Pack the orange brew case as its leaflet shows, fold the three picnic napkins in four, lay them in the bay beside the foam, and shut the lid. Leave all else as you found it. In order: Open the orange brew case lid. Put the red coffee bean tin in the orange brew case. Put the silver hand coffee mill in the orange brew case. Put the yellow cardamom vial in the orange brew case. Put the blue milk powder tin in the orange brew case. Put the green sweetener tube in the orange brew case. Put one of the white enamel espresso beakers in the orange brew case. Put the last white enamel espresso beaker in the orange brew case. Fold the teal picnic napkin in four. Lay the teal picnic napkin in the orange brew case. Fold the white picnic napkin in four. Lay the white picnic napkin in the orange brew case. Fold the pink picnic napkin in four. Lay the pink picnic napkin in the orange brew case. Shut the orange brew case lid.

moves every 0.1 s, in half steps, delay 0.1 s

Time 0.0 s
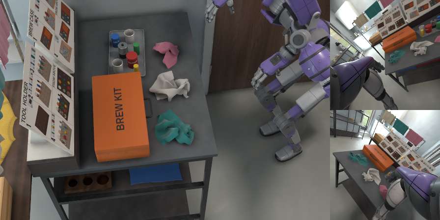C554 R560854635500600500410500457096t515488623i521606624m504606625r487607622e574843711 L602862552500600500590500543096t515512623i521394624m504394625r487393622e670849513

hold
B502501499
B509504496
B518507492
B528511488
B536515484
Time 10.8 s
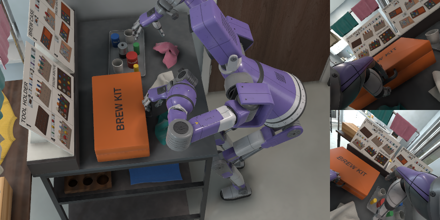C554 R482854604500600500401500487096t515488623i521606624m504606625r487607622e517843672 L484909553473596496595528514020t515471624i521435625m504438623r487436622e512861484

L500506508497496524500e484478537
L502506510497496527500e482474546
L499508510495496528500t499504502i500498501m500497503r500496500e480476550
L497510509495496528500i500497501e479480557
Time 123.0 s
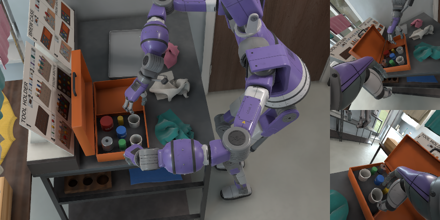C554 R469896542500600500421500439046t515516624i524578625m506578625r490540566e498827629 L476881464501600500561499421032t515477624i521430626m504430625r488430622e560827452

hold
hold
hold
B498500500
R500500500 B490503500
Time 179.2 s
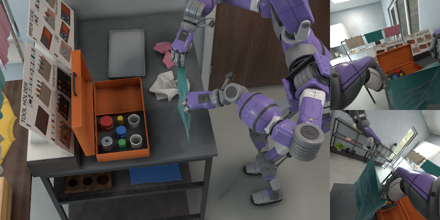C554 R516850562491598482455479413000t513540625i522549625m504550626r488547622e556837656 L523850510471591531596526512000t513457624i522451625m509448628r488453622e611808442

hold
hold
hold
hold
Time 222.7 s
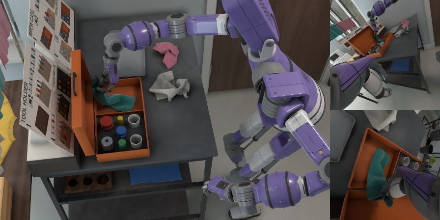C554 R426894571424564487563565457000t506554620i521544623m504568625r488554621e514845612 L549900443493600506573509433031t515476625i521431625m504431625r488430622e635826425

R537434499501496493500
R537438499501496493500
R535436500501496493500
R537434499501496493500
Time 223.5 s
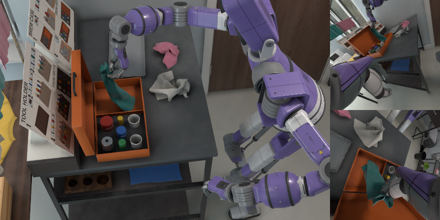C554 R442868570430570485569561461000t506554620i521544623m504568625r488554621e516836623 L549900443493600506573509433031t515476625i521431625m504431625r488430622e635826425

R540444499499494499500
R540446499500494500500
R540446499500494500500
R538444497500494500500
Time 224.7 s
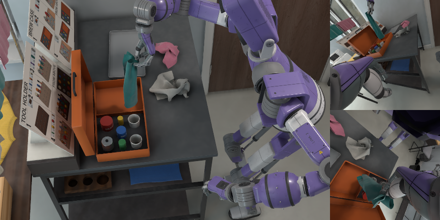C554 R472843558435570471576561477000t506554620i521544623m504568625r488554621e517830627 L549900443493600506573509433031t515476625i521431625m504431625r488430622e635826425

R545512455500484500500
R545512455500484500500
R545512455499486499500
R542512458499486499500
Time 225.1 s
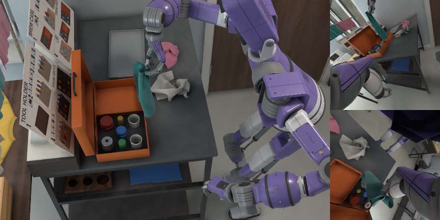C554 R482846548439571464578560485000t506554620i521544623m504568625r488554621e515831624 L549900443493600506573509433031t515476625i521431625m504431625r488430622e635826425

R526508472
hold
R500500500
hold
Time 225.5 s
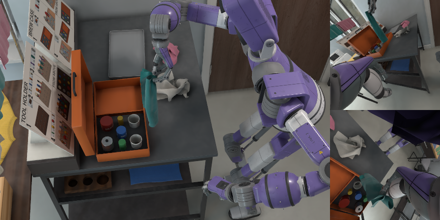C554 R487847543441571461579560489000t506554620i521544623m504568625r488554621e514832622 L549900443493600506573509433031t515476625i521431625m504431625r488430622e635826425

hold
hold
hold
hold
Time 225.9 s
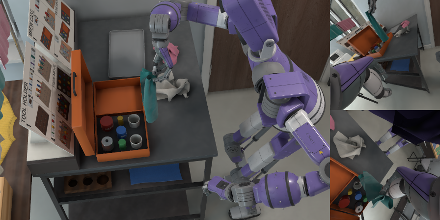C554 R487847544441571461579560488000t506554620i521544623m504568625r488554621e515832622 L549900443493600506573509433031t515476625i521431625m504431625r488430622e635826425

R497500497 B499499500
R496500496 B497499500
R494500495 B496498500
R493498493 B495497500
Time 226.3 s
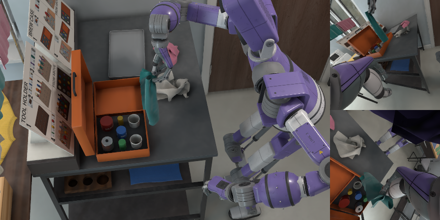C554 R487847544441571461579560488000t506554620i521544623m504568625r488554621e515832622 L549900443493600506573509433031t515476625i521431625m504431625r488430622e636826425

R490500490 B494496500
R487500491 B493496500
R485500489 B492495500
R483498486 B491495500
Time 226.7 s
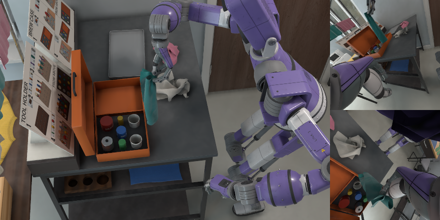C554 R487847543441571461579560488000t506554620i521544623m504568625r488554621e516831621 L552900445493600506573509433031t515476625i521431625m504431625r488430622e638826427

R481500485 B490494500
R481500485 B489494500
R480500484 B488493500
R478498482 B487493500
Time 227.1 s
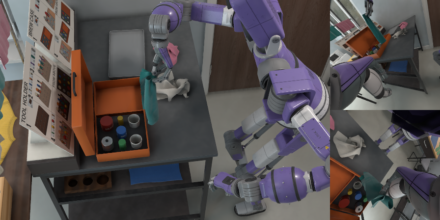C554 R487847543441571461579560489000t506554620i521544623m504568625r488554621e519831621 L556900448493600506573509433031t515476625i521431625m504431625r488430622e643826430

R475500482 B487492500
R477500481 B487492500
R474500481 B486491500
R472500477 B485491500
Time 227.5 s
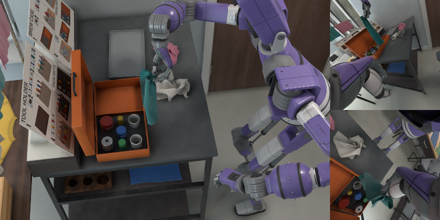C554 R487847543441571461579560489000t506554620i521544623m504568625r488554621e522830620 L561900452493600506573509433031t515476625i521431625m504431625r488430622e648826435

R474498478 B485491500
R474498478 B485491500
R471500478 B484491500
R472500480 B484491500
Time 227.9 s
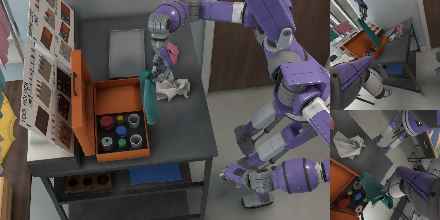C554 R487847543441571461579560489000t506554620i521544623m504568625r488554621e527828618 L566900457493600506573509433031t515476625i521431625m504431625r488430622e653826439

R474500478 B484491500
R474498478 B485492500
R471500478 B485492500
R474500478 B486491500
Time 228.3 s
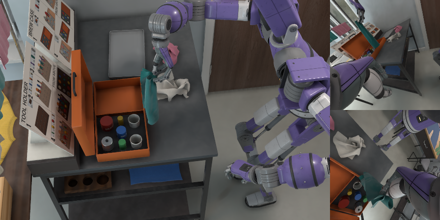C554 R487847543441571461579560489000t506554620i521544623m504568625r488554621e532827616 L572900461493600506573509433031t515476625i521431625m504431625r488430622e659826443

R477500481 B487492500
R475500482 B487492500
R475500482 B487493500
R480500481 B488493500
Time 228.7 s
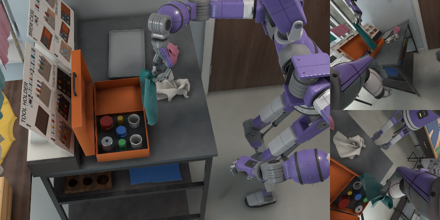C554 R487847543441571461580560489000t506554620i521544623m504568625r488554621e536825614 L577900465493600506573509433031t515476625i521431625m504431625r488430622e664826448

R481500485 B489493500
R481500485 B490494500
R483500486 B491495500
R485500486 B491495500
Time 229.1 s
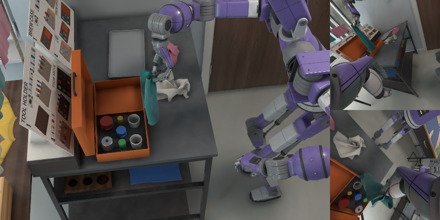C554 R487847544441571461579560489000t506554620i521544623m504568625r488554621e540823612 L581900469493600506573509433031t515476625i521431625m504431625r488430622e668826451

R488500489 B492495500
R490500493 B494496500
R490500493 B495497500
R491500495 B496498500
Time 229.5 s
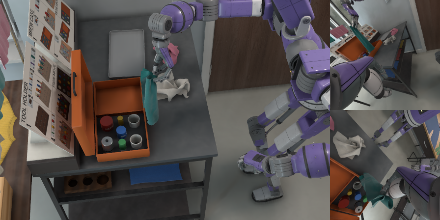C554 R487847544441571461579560488000t506554620i521544623m504568625r488554621e543822611 L584900471493600506573509433031t515476625i521431625m504431625r488430622e671826453

R496500496
hold
hold
hold
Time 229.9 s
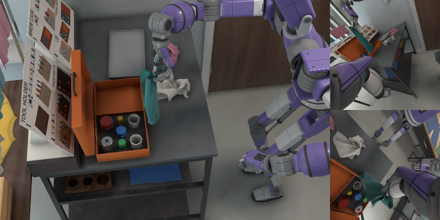C554 R487847543441571461579560488000t506554620i521544623m504568625r488554621e543821610 L585900471493600506573509433031t515476625i521431625m504431625r488430622e671826453

hold
R500500500
hold
hold
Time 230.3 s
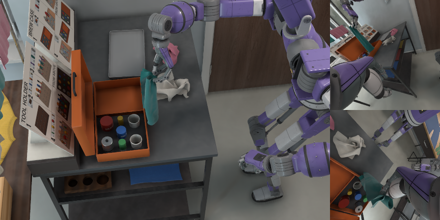C554 R487847543441571461579560488000t506554620i521544623m504568625r488554621e543821610 L585900471493600506573509433031t515476625i521431625m504431625r488430622e671826453

hold
hold
hold
hold
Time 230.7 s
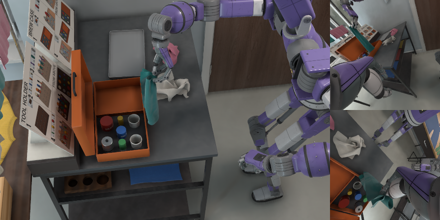C554 R487847543441571461579560488000t506554620i521544623m504568625r488554621e543821610 L585900471493600506573509433031t515476625i521431625m504431625r488430622e671826453

hold
R506532503500496500500
R511564502500492500500
R513582504500490500500
R516574504500490500500
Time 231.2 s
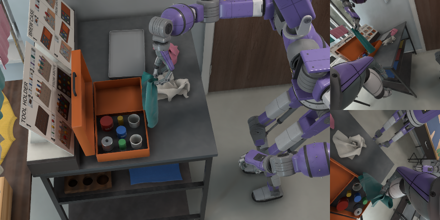C554 R489855544442571459580560491000t506554620i521544623m504568625r488554621e543828613 L585901471493600506573509433031t515476625i521431625m504431625r488430622e671826453

R528556502500496500500
R540536502500502500500
R547526503500504500500
R547524503500504500500
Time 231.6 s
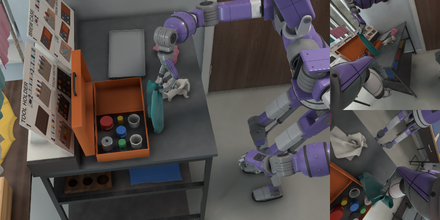C554 R495866544443570458579560493000t506554620i521544623m504568625r488554621e544837619 L585900471493600506573509433031t515476625i521431625m504431625r488430622e671826453

R547524503501504499500
R547524503501506499500e505518527
R550528503500508500500
R554530504499510499500
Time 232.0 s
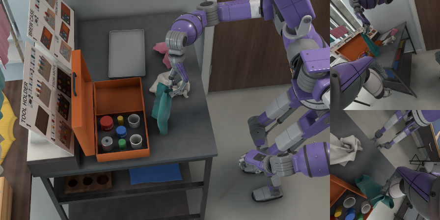C554 R505871545441571461579561490000t506554620i521544623m504568625r488554621e545842625 L585901471493600506573509433031t515476625i521431625m504431625r488430622e671826453

R555530502499510499500
R557530504501510499500
R558532502501510499500
R555530502500510500500
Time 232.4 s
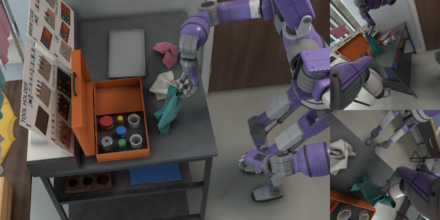C554 R516877546438571465578560484000t506554620i521544623m504568625r488554621e548847630 L585900471493600506573509433031t515476625i521431625m504431625r488430622e671826453

R551534501499510501500
R547538500499510501500
R542540501499510501500
R542540501499510501500
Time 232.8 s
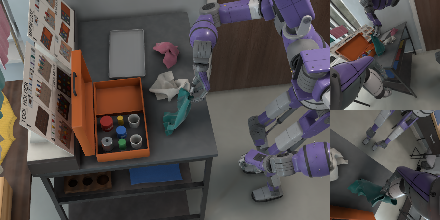C554 R527885546435570469576561478000t506554620i521544623m504568625r488554621e550853633 L585900471493600506573509433031t515476625i521431625m504431625r488430622e671826453

R544540503499508501500
R542540501499508501500
R537542502499508504500
R533540500499508504500
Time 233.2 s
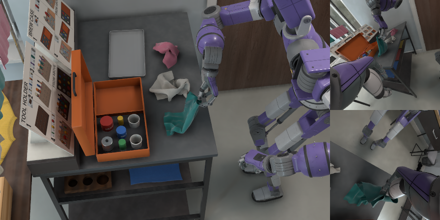C554 R535893547432568473573562472000t506554620i521544623m504568625r488554621e554859634 L585900471493600506573509433031t515476625i521431625m504431625r488430622e671826453

R530542500499506504500
R528540502499506504500
R528540502499506504500
R528540502499506504500
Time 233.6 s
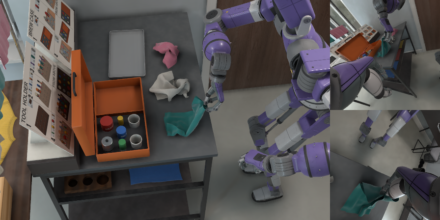C554 R541901547428565476570564468000t506554620i521544623m504568625r488554621e557865635 L585900471493600506573509433031t515476625i521431625m504431625r488430622e671826453

R528546502497506506500
R531552502497506506500
R531554502497508506500
R528552502499508507500
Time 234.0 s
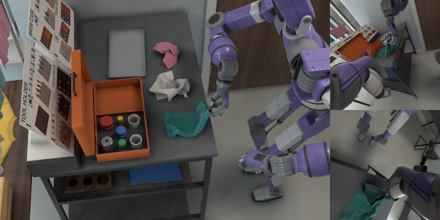C554 R547911548425562478565566464000t506554620i521544623m504568625r488554621e562872636 L585900471493600506573509433031t515476625i521431625m504431625r488430622e671826453

R523544502499504507500
R517534502497500506500
R513530501499500504500
R511528502499500504500
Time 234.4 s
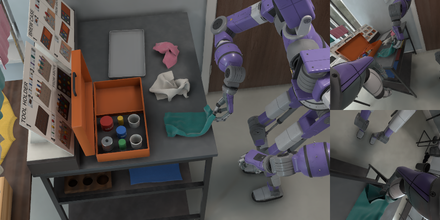C554 R551920548422559480561569461000t506554620i521544623m504568625r488554621e567876637 L585900471493600506573509433031t515476625i521431625m504431625r488430622e671826453

R507518501
hold
hold
hold
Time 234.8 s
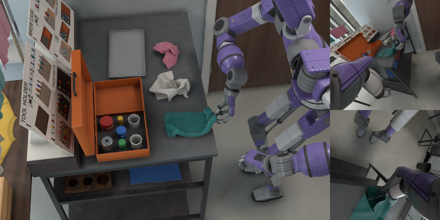C554 R553923548421557479560569461000t506554620i521544623m504568625r488554621e568877637 L585900471493600506573509433031t515476625i521431625m504431625r488430622e671826453

hold
hold
R503502500500500503500
R516510501499500510500
R528518502496500516500
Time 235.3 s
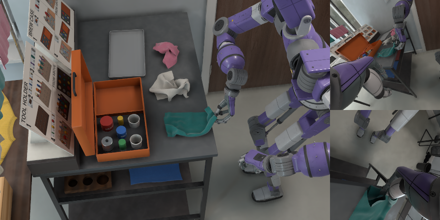C554 R553923548420556479559570461000t506554620i521544623m504568625r488554621e569878637 L585900471493600506573509433031t515476625i521431625m504431625r488430622e671826453

R528516502495500517500
R523514502496500513500
R516510501498500511500
R513508501497500509500
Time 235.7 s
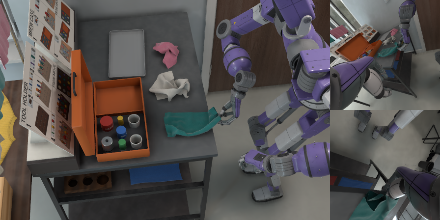C554 R558926549414547478552575459000t506554620i521544623m504568625r488554621e574882638 L585900471493600506573509433031t515476625i521431625m504431625r488430622e671826453

R511504500
R504500501500500503500
R500500500
R500500500500500500500
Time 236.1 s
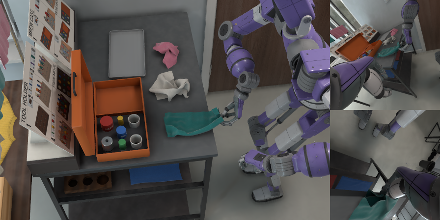C554 R559926549413543478549577458000t506554620i521544623m504568625r488554621e575883638 L585900471493600506573509433031t515476625i521431625m504431625r488430622e671826453

hold
R500500500
Rt511514494i498491495m500494498r500501500
Rt510497500i499504500m500497499r499507501
Rt509477504i500520503m500500501r500509500
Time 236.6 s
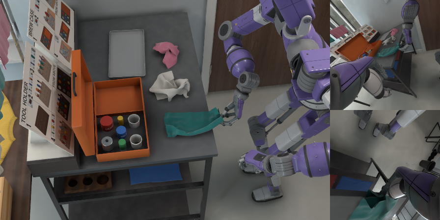C554 R559926549413544478549576458000t506554620i522544623m504568625r488555622e575883638 L585900471493600506573509433031t515476625i521431625m504431625r488430622e671826453

Rt509471505i500522503m500501501r500513500
Rt510468505i499521502m500502501
Rt504482501i499514500r500507500
Rt501494500i500506500
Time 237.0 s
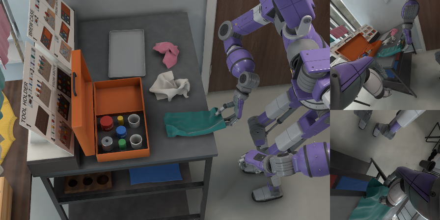C554 R559927549413544478549576458030t516523625i520567625m504569626r488568622e575883638 L585900471493600506573509433031t515476625i521431625m504431625r488430622e671826453

Rt499501500
hold
hold
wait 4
R495504506500494503500
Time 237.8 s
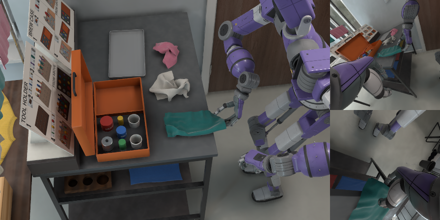C554 R559926549413544478549576458030t515524625i521570625m504569626r488570622e575883638 L585900471493600506573509433031t515476625i521431625m504431625r488430622e671826453

R489510512502486504500
R488512516503484506500
R488512516503484506500
R488510516506482505500
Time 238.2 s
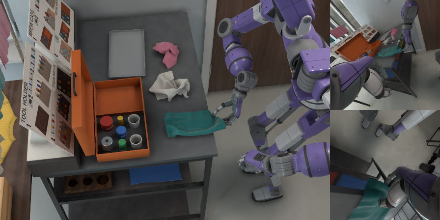C554 R557929551414541470550579464030t515524625i521570625m504569626r488570622e574880643 L585900471493600506573509433031t515476625i521431625m504431625r488430622e671826453

R489508517511482505500
R489506520514482505500
R491502519511484505500
R495496520506488503500
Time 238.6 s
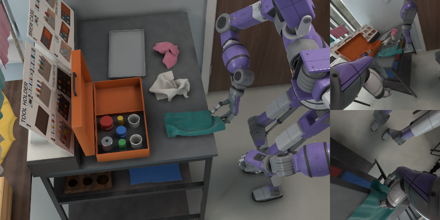C554 R555930554416540463551583476030t515524625i521570625m504569626r488570622e571876646 L585900471493600506573509433031t515476625i521431625m504431625r488430622e671826453

R499492521
R503486517
R506484511
R504488504
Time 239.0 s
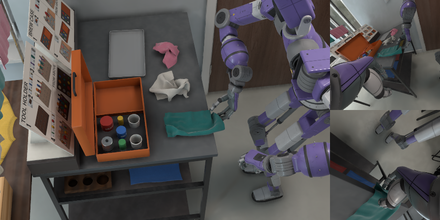C554 R556928558418540460551583479030t515524625i521570625m504569626r488570622e571874650 L585900471493600506573509433031t515476625i521431625m504431625r488430622e671826453

R501496501
hold
hold
R506506500t500495500i500505500m500505500r500506500
R511512500t500490500i500510500m500511500r500511500
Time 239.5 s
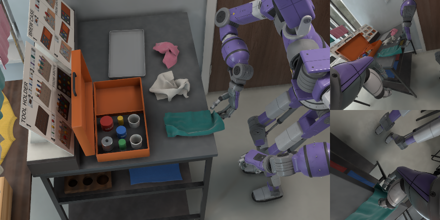C554 R556927558418540460551583479031t515524625i521570625m504569626r488570622e571874650 L585900471493600506573509433031t515476625i521431625m504431625r488430622e671826453

R514514500t500489500i500511500m500512500r500512500
R514514500501500501500t500492500
R514514500507500510500
R514514500515498516500
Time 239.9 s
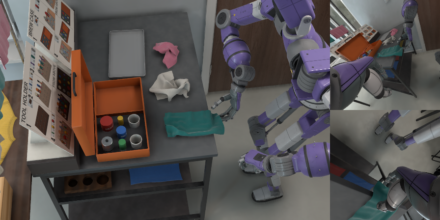C554 R559929558417540461550584480053t515513625i521581626m504582626r488582622e573877649 L585900471493600506573509433031t515476625i521431625m504431625r488430622e671826453

R516514498516498521500
R514514497516498521500
R516514498518498522500
R514512500516498521500e506516467
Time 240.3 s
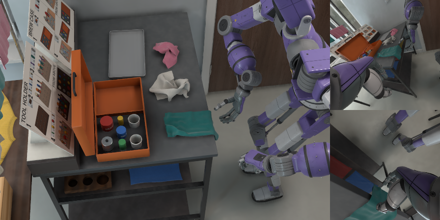C554 R562932558413532464538592491054t515512625i521581626m504582626r488582622e575882642 L585900471493600506573509433031t515476625i521431625m504431625r488430622e671826453

R510514501510500512500
R503516503504500504500
R502518504
R502514504
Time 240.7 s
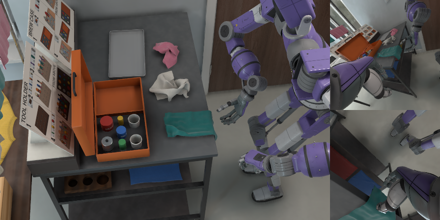C554 R563935558410527465530595497054t515512625i521581626m504582626r488582622e576883639 L585901471493600506573509433031t515476625i521431625m504431625r488430622e671826453

R501508501
hold
hold
hold
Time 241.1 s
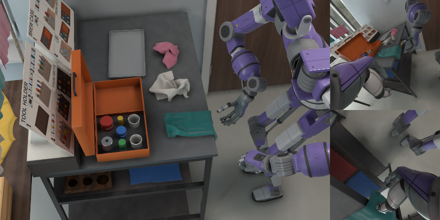C554 R563937558411527465530595497054t515512625i521581626m504582626r488582622e577883640 L585900471493600506573509433031t515476625i521431625m504431625r488430622e671826453

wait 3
L495504511496514499500t500501500i500498500m500498500r500498500
L491510524490526496500t500507500i500492500m500493500r500493500
L488512530487534496500t500513500i500487500m500487500r500488500
L488512530489532495500t500517500i500484500m500484500r500484500
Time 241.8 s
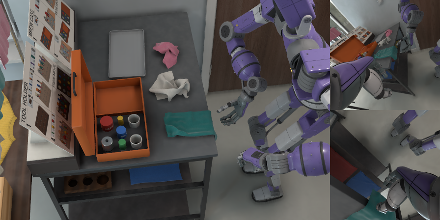C554 R563937558411528465530595497054t515512625i521581626m504582626r488582622e576883640 L583902475496600501563504422043t515482625i521424625m504424625r488424622e665825450

L490512531489532495500t500518500i500483500m500482500r500482499
L490512531489534495500t500514500i500487500m500487500r500487499
L488512530489532498500
L488512530487532496500r500497500
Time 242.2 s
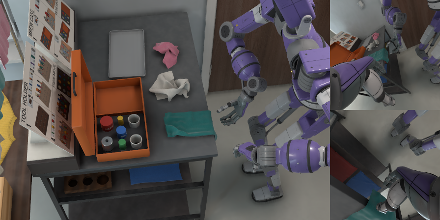C554 R563937558410528465530595497054t515512625i521581626m504582626r488582622e576883640 L581905481498600493543495410079t515500625i521406625m504406625r488406621e655825446

L490512531487534496500
L490512531489534495500
L490512529489532495500
L490512529489532495500
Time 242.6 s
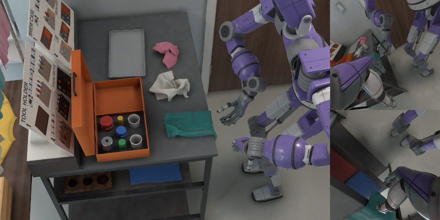C554 R563937558411528465530595497054t515512625i521581626m504582626r488582622e576883640 L579907487499599485520485403081t515501625i521406625m504406625r488405621e643826444

L490512531489532498500
L490512531489534498500
L490512531487534496500
L490512529489532498500
